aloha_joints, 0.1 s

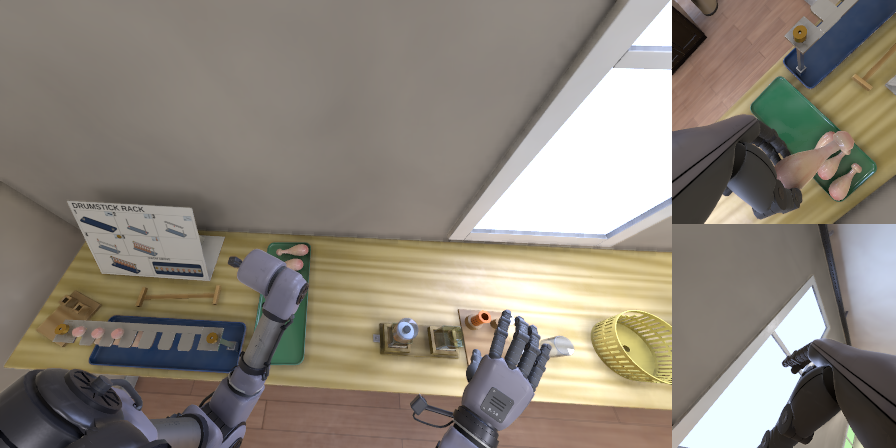R joints -25 3 138 164 14 -164, 447 -165 414, 89 -5 -45, 45 1 89, 96, tips 15 -12 123, 26 105 124, 5 106 125, -16 106 122, -40 102 103. L joints -7 -6 129 -10 -112 -160, 358 310 249, 67 31 -68, 61 30 73, 38, tips 15 -20 124, 23 -73 125, 5 -72 125, -12 -43 56, -28 -40 52. Torso joints 678. Base. Camera 218 38 938, 45 30 -84, 55 -83 0
[-0.123, -0.100, 2.259, -0.177, -1.961, -2.799, 0.40, 0.015, -0.020, 0.124, 0.023, -0.073, 0.125, 0.005, -0.072, 0.125, -0.012, -0.043, 0.056, -0.028, -0.040, 0.052, -0.429, 0.054, 2.405, 2.857, 0.242, -2.855, 1.00, 0.015, -0.012, 0.123, 0.026, 0.105, 0.124, 0.005, 0.106, 0.125, -0.016, 0.106, 0.122, -0.040, 0.102, 0.103, 0.678, 0.000, 0.000, 0.000]

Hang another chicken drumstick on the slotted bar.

[-0.250, -0.117, 2.393, -0.304, -1.948, -2.912, 0.24, 0.016, -0.031, 0.122, 0.022, -0.065, 0.124, 0.005, -0.067, 0.124, -0.012, -0.043, 0.056, -0.027, -0.039, 0.052, -0.431, 0.052, 2.405, 2.857, 0.241, -2.856, 1.00, 0.015, -0.012, 0.123, 0.026, 0.105, 0.124, 0.005, 0.106, 0.125, -0.016, 0.106, 0.122, -0.040, 0.102, 0.103, 0.678, 0.000, 0.000, 0.000]
